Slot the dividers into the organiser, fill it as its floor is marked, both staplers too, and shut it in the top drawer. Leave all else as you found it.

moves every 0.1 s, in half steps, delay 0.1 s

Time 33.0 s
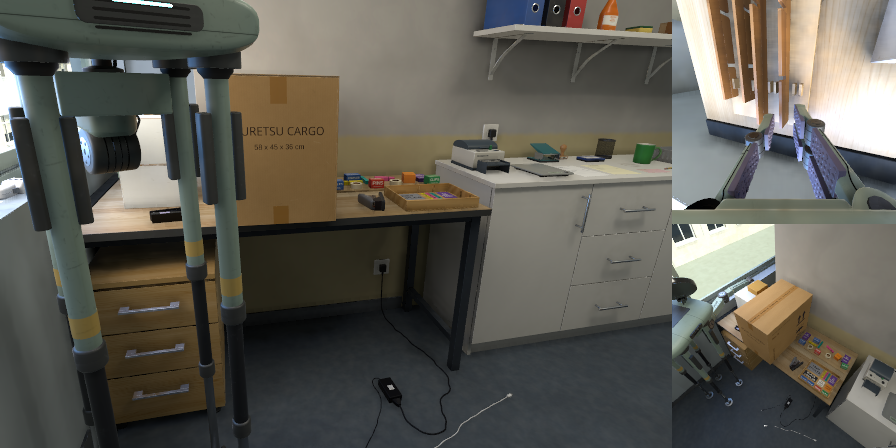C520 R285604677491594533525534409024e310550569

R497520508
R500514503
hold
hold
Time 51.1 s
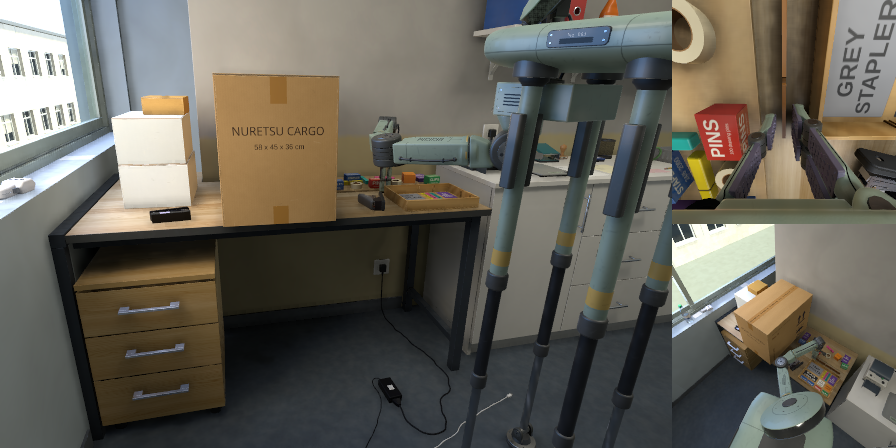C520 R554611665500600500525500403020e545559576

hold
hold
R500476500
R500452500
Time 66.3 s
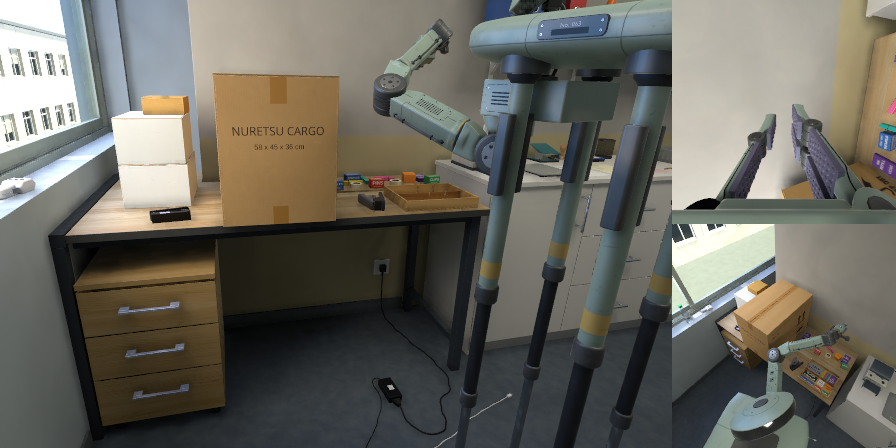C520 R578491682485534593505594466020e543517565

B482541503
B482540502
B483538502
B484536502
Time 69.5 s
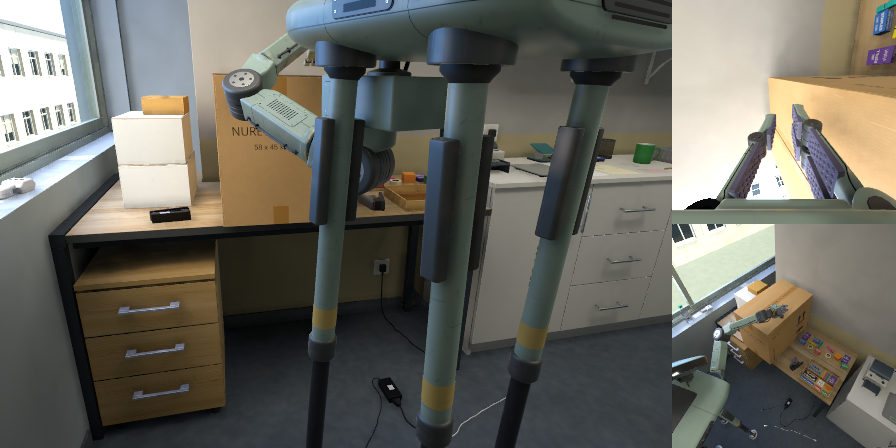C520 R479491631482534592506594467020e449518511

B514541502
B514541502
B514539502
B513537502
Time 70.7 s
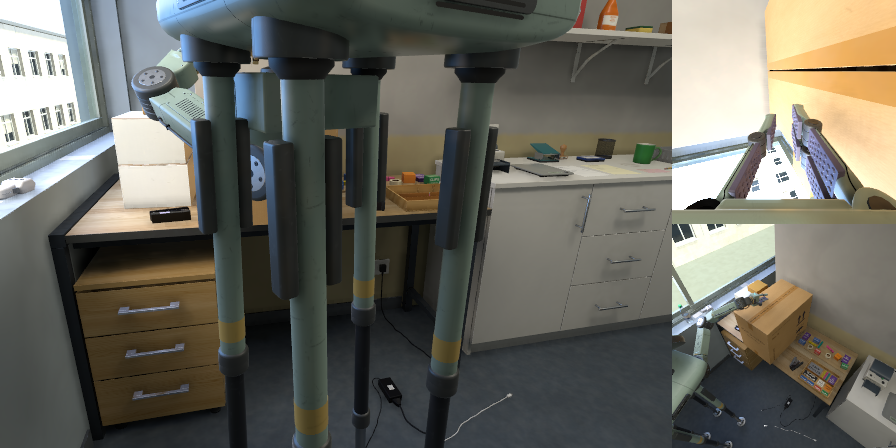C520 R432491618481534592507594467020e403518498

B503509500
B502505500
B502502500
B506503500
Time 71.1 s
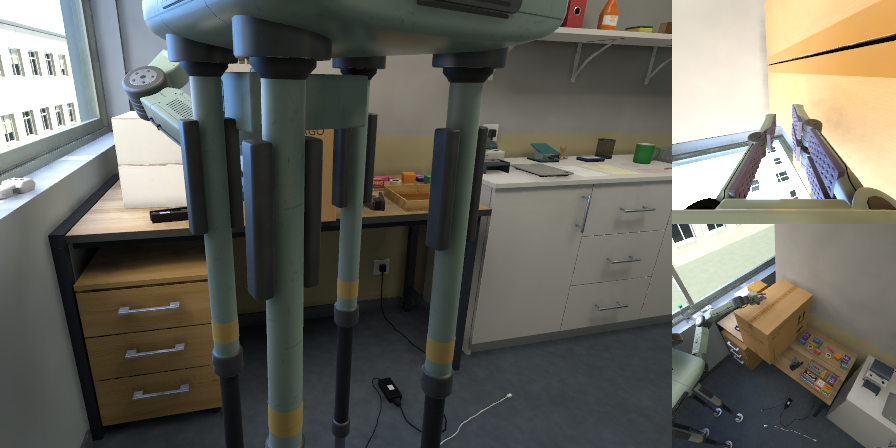C520 R428491617480534592507594467020e398518497

B514506501
B523510501
B531515501
B539518501
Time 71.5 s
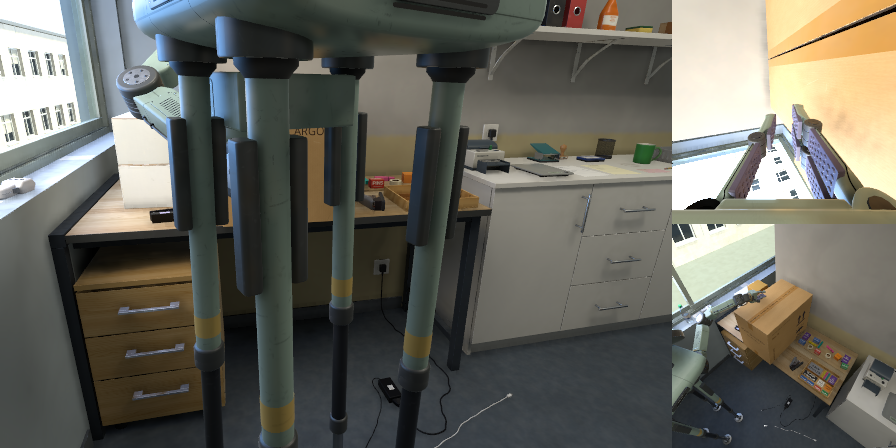C520 R422491621480534592507594467020e393517500

B545521502
B550523503
B555526503
B559527502
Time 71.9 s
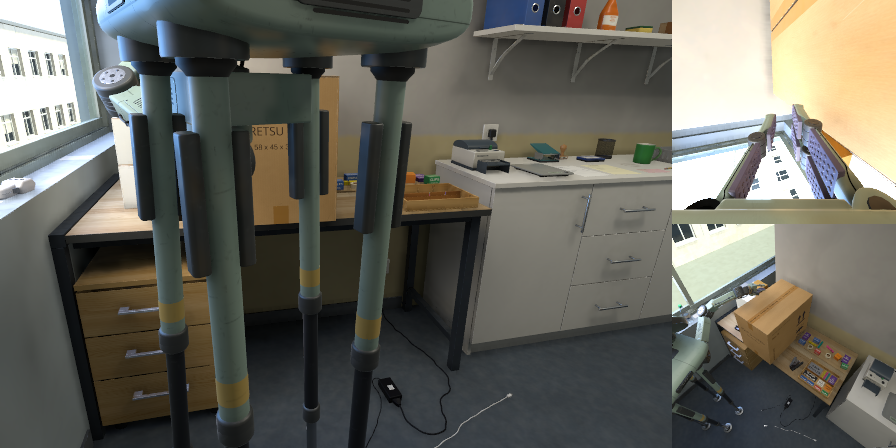C520 R401491632479534592507594467020e375517510

B560527502
B562528502
B563529503
B561529503
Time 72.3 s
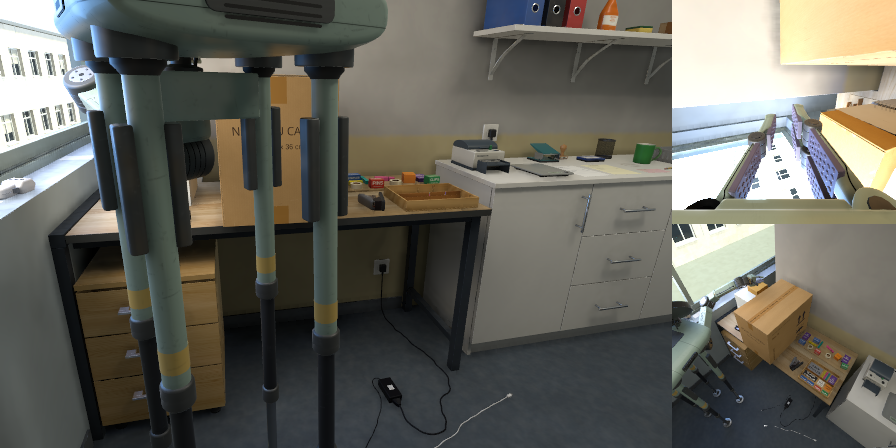C520 R374491647479534592507594467020e349517524

B561528503
B557526502
B554525502
B548522502
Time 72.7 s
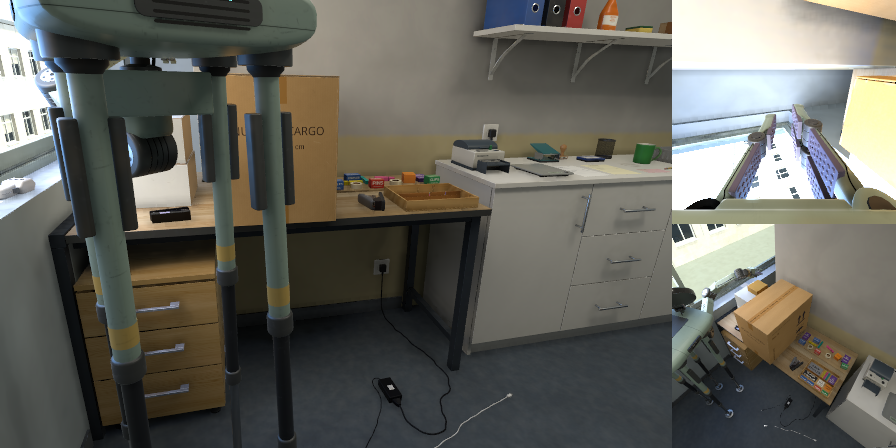C520 R347491660478534591508594467020e323518537

B541519502
B534516501
B527512501
B519509501
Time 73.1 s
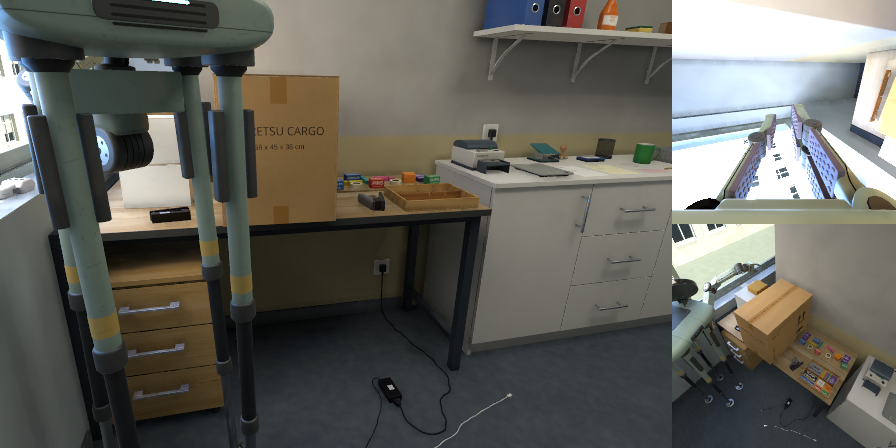C520 R330491669478534591508594467020e304518547

B511505501
hold
hold
hold
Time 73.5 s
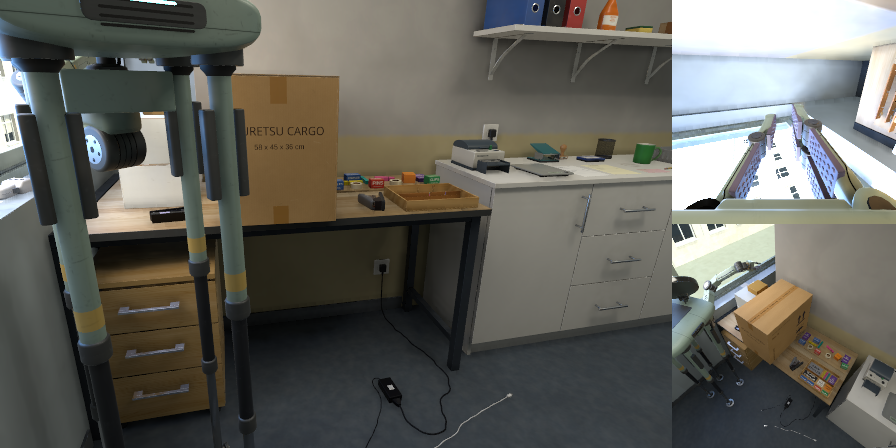C520 R325491671478534591508594467020e299518550

hold
hold
hold
hold
R476514496499500499500
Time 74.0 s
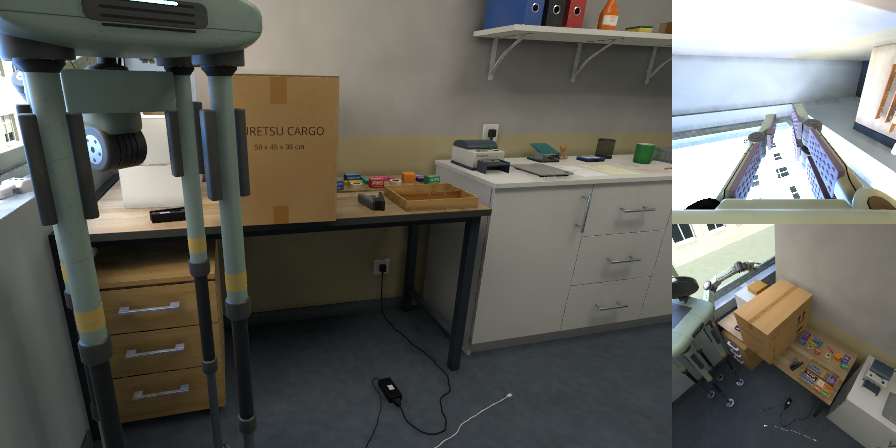C520 R326491671478534591508594467020e299518549

R449532491496500499500
R425548487494500500500e468534467
R412556486493498499500e466538463
R405560484494498497500e466542460
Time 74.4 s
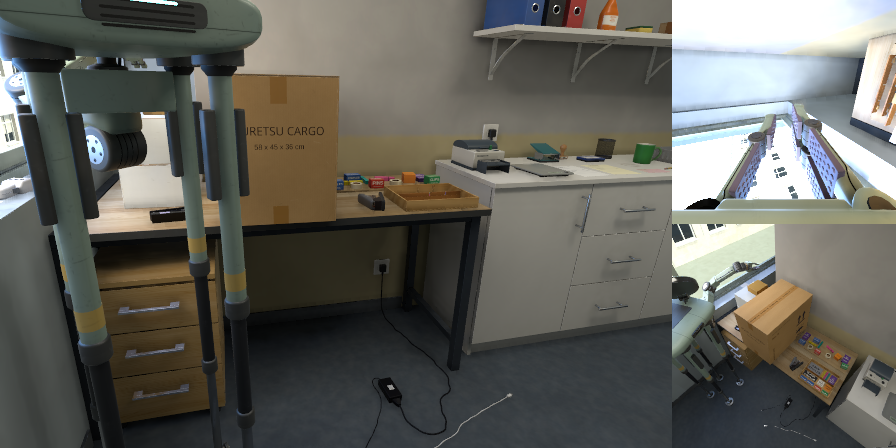C520 R316497669478537590508593464020e294522545

R402566487492500497500e470544465
R411572501486500497500e484536487
R424576523479500493500e501522513
R441584545470502490500e521506547
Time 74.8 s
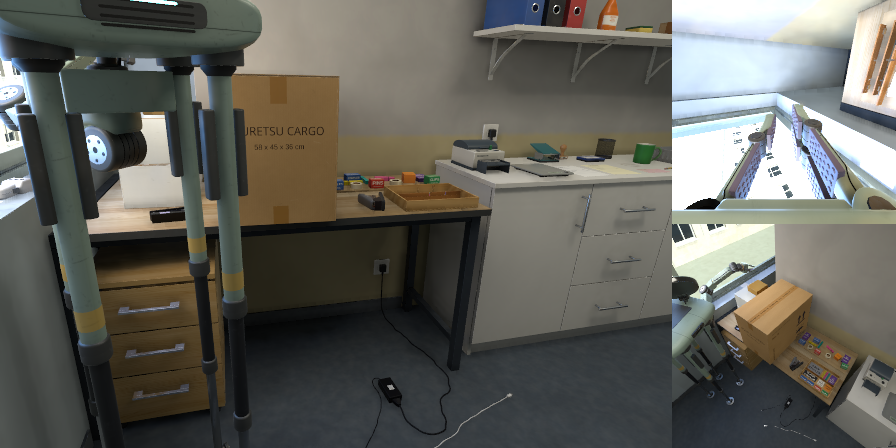C520 R296511667478543587511590458020e289531539

R456586558466502489500e538494569
R469592559463502489500e551494579
R477596548467504490500e549502575
R484604535473504490500e540516559
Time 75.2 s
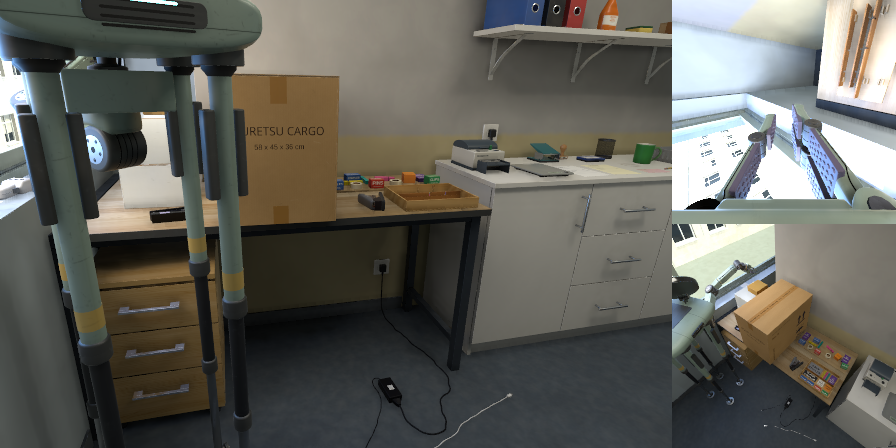C520 R285530679484565575517576437020e296532552

R491606523479504490500e528526545
R496604513482504490500e521532533
R497608508482504490500e521536530
R497604506484504490500e518534527
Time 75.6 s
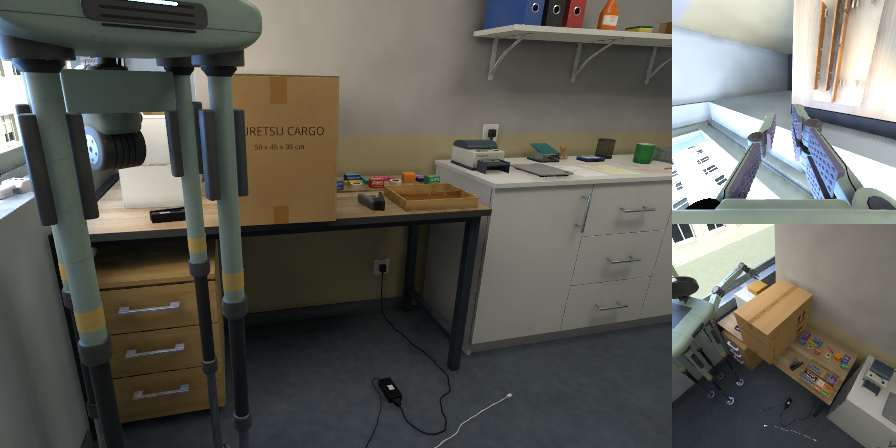C520 R282554684493578562520562424020e303537563

R499602501484504490500e518530521
R499594499490504493500
R499586496494504494500
R497584494496504496500
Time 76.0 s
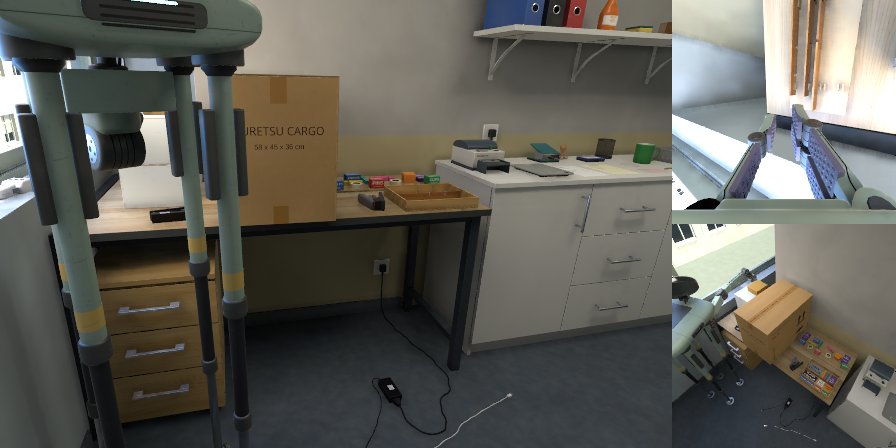C520 R282576685500584554521552417020e306545567

R499580493496502496500
R500568494497502494500
R499552496
R500528497499502499500
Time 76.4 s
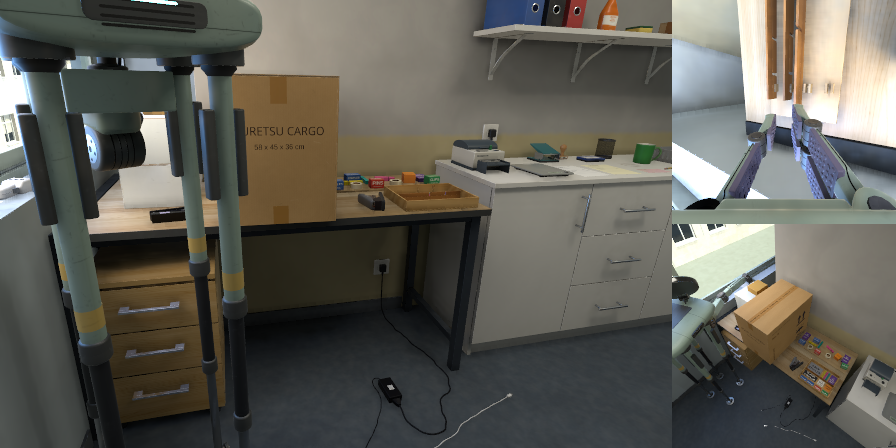C520 R282593684505586551521549415020e306554567

hold
R500498500
hold
R500502500
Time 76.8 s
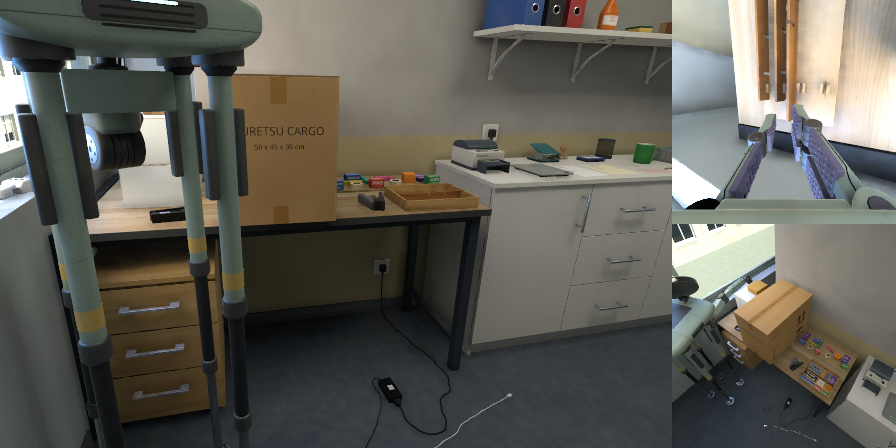C520 R282597683506586551521549415020e306555567

R501520501
R500540503
R501542507500502500500
R501532510
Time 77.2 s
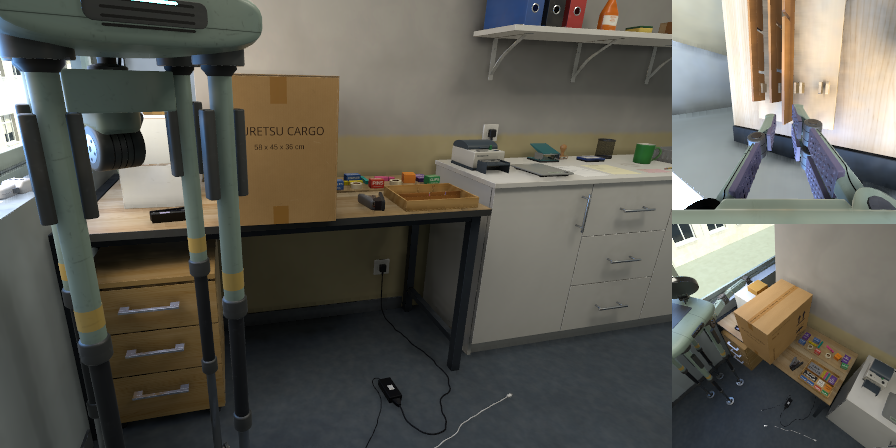C520 R282602684506586550520548415020e306558567

R501522513
R500520511
R501514507
hold
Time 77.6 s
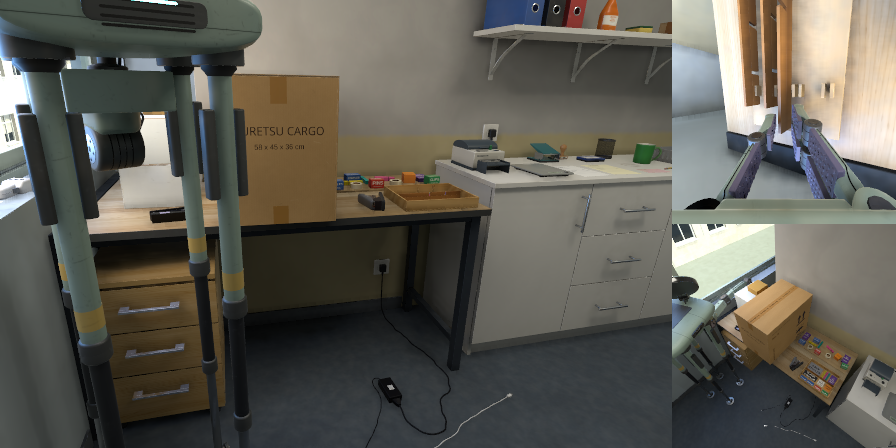C520 R282607686506586550520548415020e310559571

hold
R500500500500500500480
hold
hold
hold
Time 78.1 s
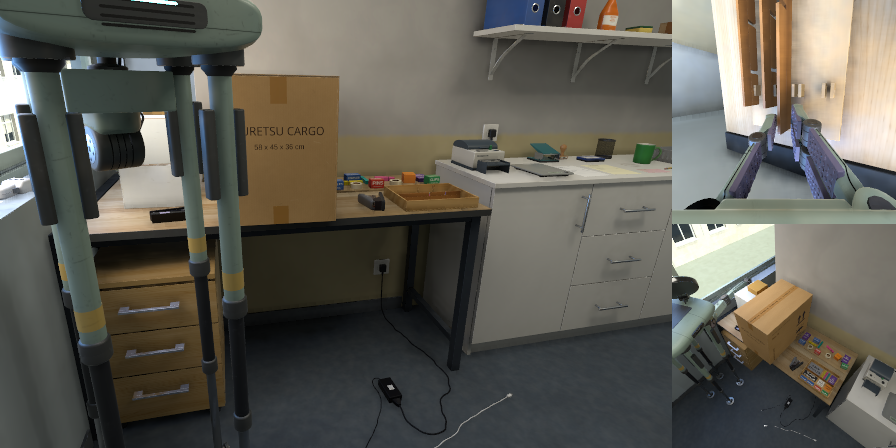C520 R282608686506586550520548415016e311559571

hold
hold
hold
hold
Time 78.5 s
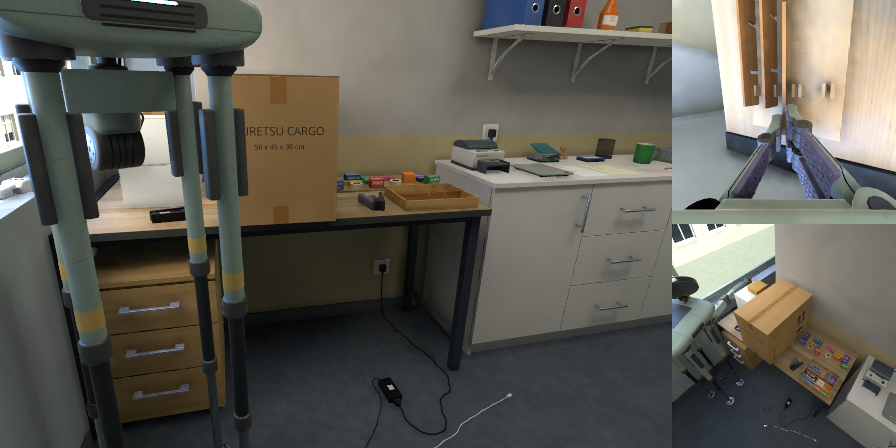C520 R282608686506586550520548415003e311559571

hold
hold
R501498496497494500500
R503498489493490499500
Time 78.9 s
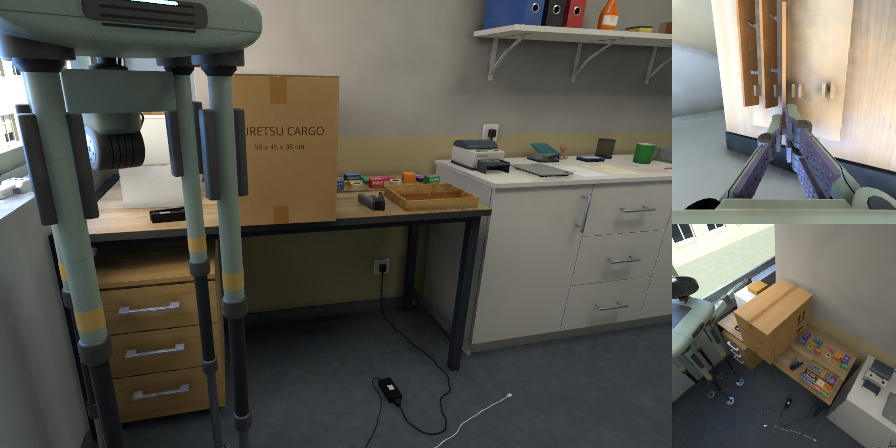C520 R282608686506586550520548415003e311559571

R506498486492488497500
R506498489493488499500e490492490
R504500490493488499500
R503498492493486496500
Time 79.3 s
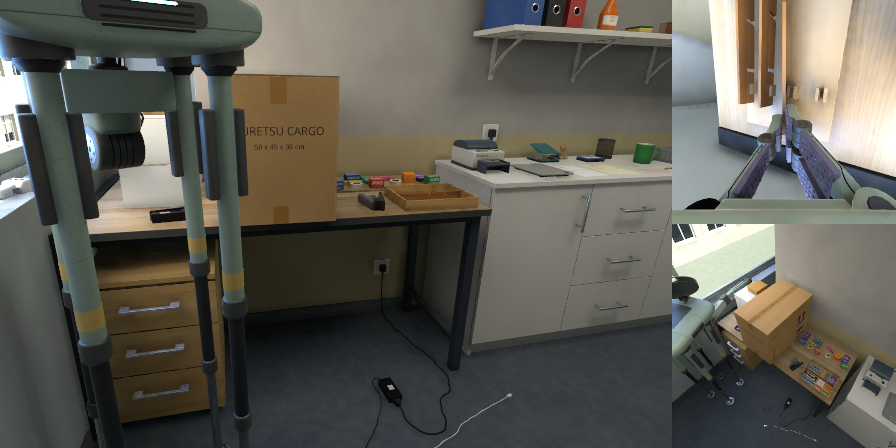C520 R283607684503589546527544414003e309558569

R506500494493486496500
R504502496494488497500
R503502497496492499500
hold
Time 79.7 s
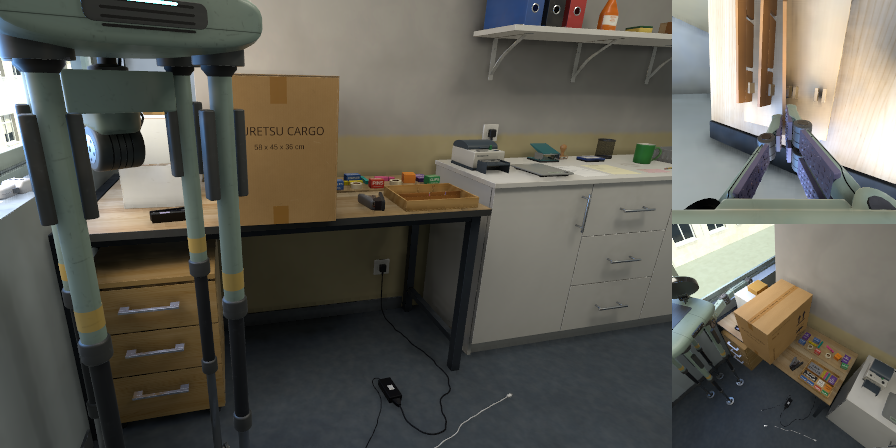C520 R284607682501591542536539415003e309557570

hold
hold
R503500497496490499500
R507500493492482497500
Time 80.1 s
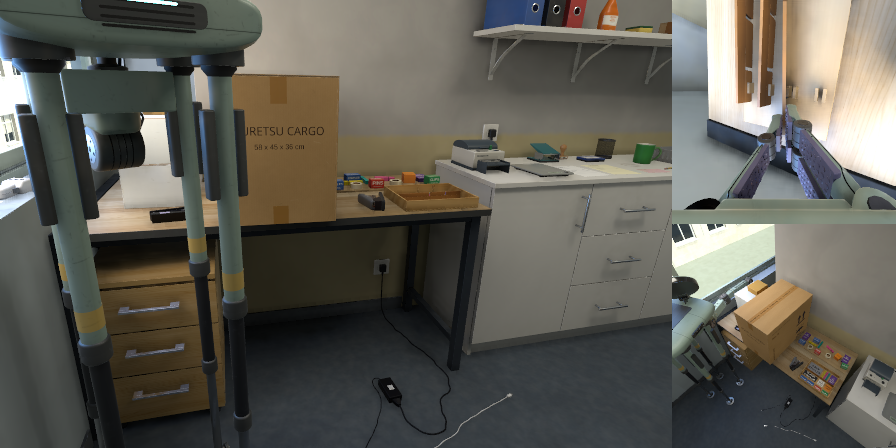C520 R284607682501591542537538415003e310557570

R510500493492480497500
R511500492493480496500
R511498492492480494500
R508498492493480496500
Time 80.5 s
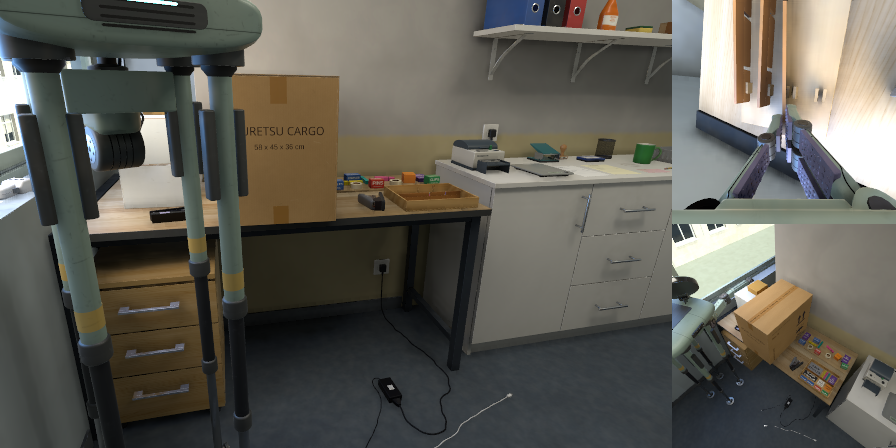C520 R286607680498593536550532419003e310556571

R503500494496486496500
R496502493497492497500
R482500484
R472498477497496497500
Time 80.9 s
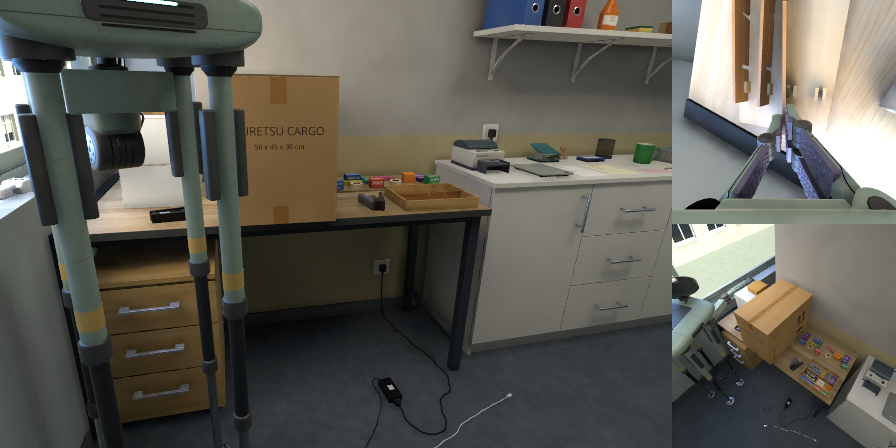C520 R287607679497595532559528424003e311555572

R480500477494490494500
R497500483494484494500
R508500489492482494500
R511500489493482493500
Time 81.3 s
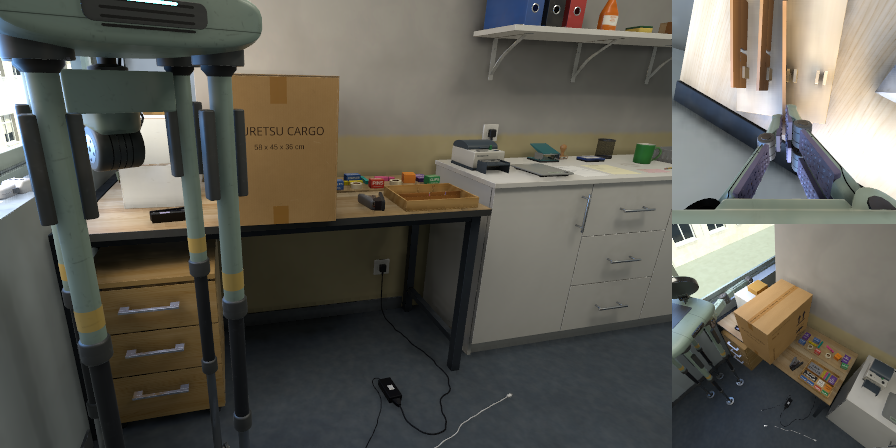C520 R283607674498596529564524427003e309555570

R514500492493480493500
R514500492493480493500
R516498493492480492500
R516500493494480492500
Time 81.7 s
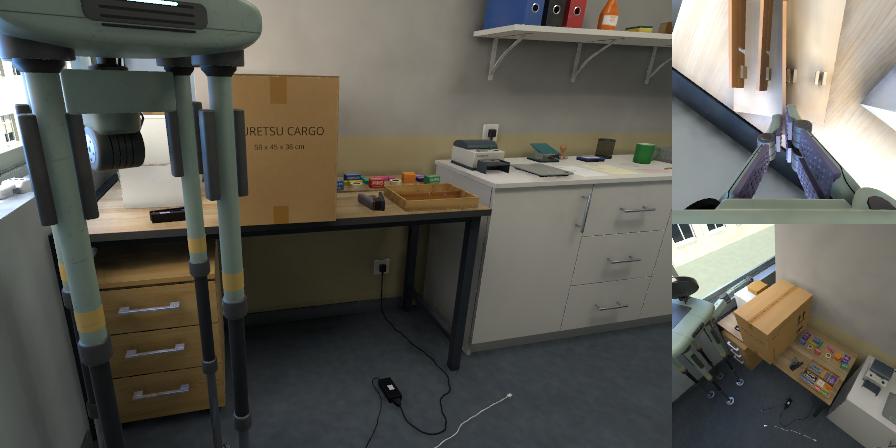C520 R286607672499597523576516436003e310555571

R517500492494480492500
R514500492494482492500
R516500496494482492500
R514500497496482493500e503492500
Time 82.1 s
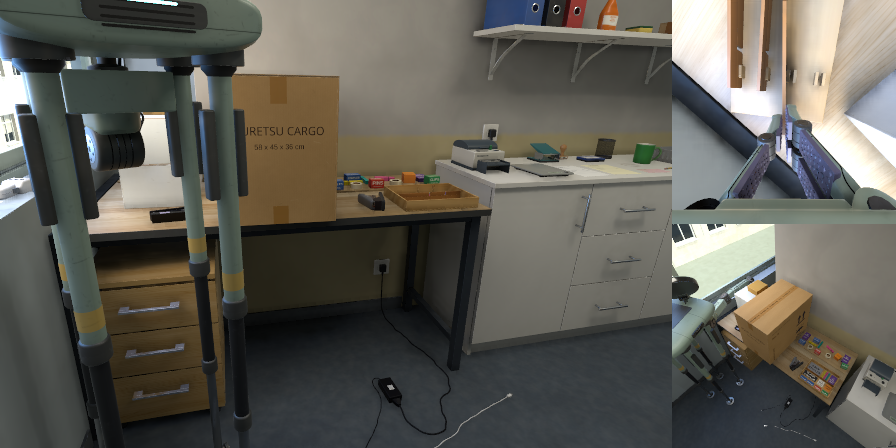C520 R289606671502598519585508448003e312555572

R513500496496482493500
R511500494497482492500
R513500496497484492500
R513500496496484493500
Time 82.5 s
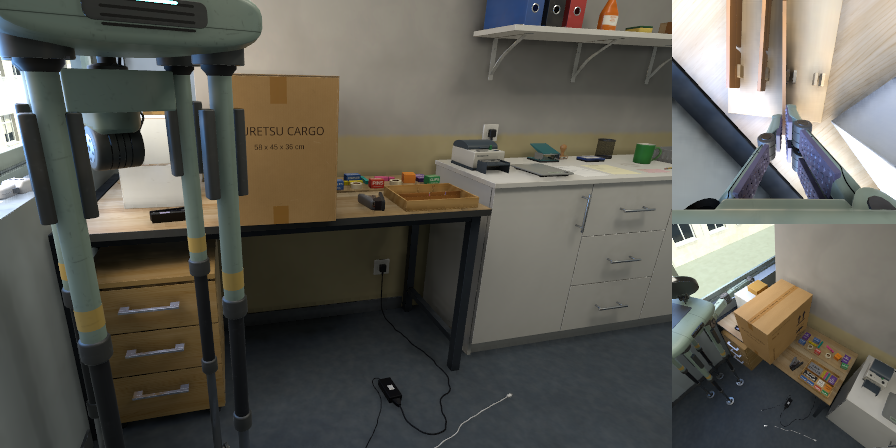C520 R292606670505598517591502459003e312554572

hold
R503500500
hold
hold
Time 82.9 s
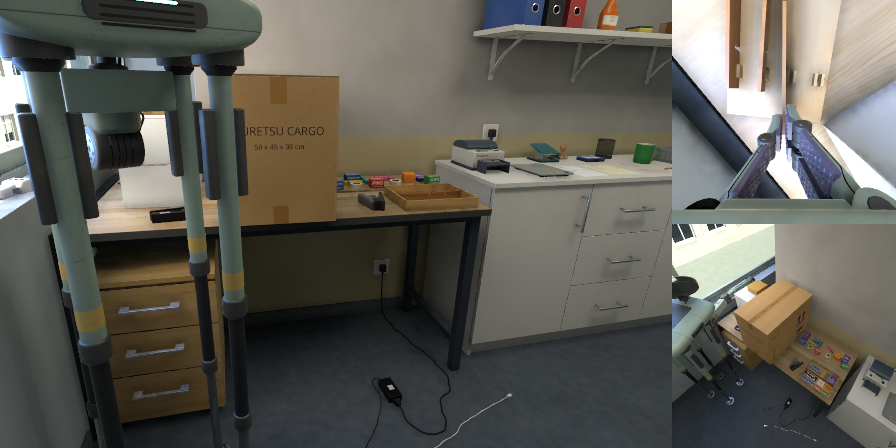C520 R294606669507599515594498466003e312554573

R496484501501502501500
R492466503503506500500
R492450503503508503500
R493440504503510506500
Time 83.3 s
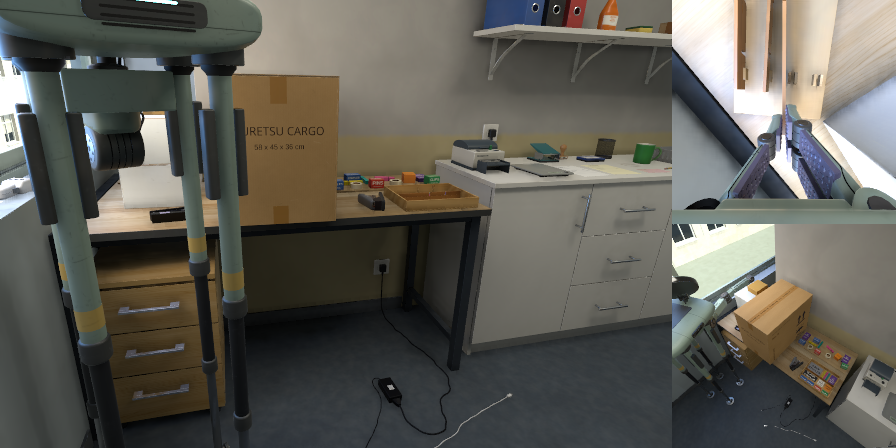C520 R293602670508598516593499463003e313552573

R489432508507520510500
R484430513513530516500
R482430516516538518500
R480430517516542518500
